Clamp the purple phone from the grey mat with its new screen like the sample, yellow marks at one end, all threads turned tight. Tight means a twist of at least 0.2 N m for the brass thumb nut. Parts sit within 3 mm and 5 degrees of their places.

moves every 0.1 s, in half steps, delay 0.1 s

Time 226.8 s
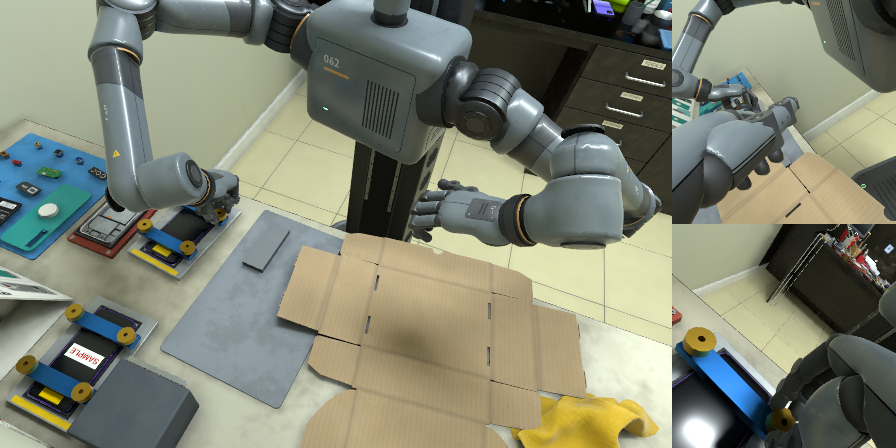C549 R447660397500600500532500595017t515530623i525562624m506564625r486543556e413583446 L550626362502597522587509452000t567405579i527419605m506415611r484421606e629628381

R498500501500502500500
hold
hold
R498500501500516500500t506523492i499491497m500488495
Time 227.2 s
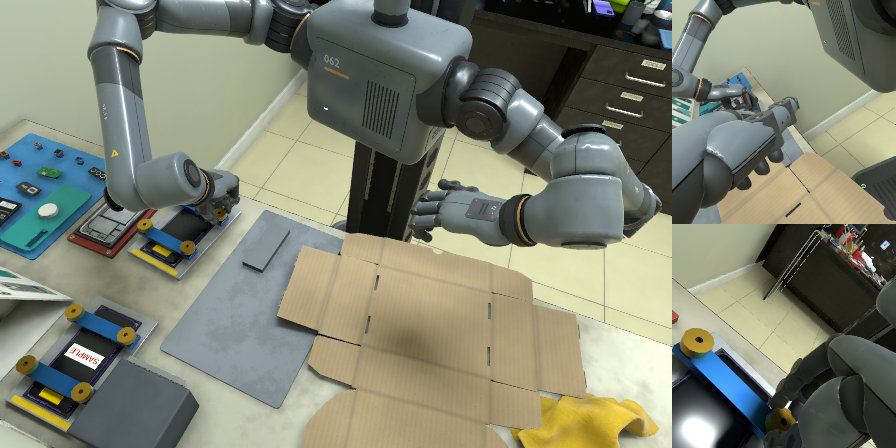C549 R447660397500600500533500594017t516530623i525563624m506564625r486543556e413583446 L550626362502597522587509452000t567405579i527419605m506415611r484421606e629628381

R500500503500540500500
R498500504500552500500
R498500504500554500500
R498500501500540500500
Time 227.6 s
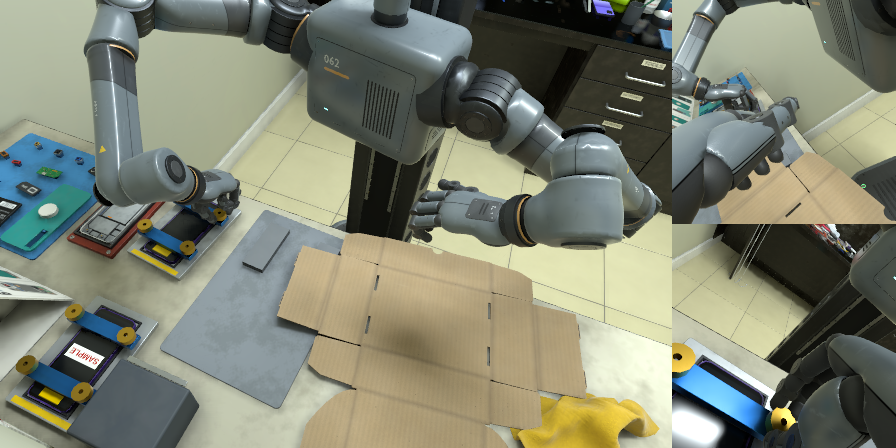C549 R447660397500600500559500581017t516530623i525563624m506564625r486543556e411584450 L550626362502597522587509452000t567405579i527419605m506415611r484421606e629628381

hold
hold
R498502501500524500500
R500502503500548500500
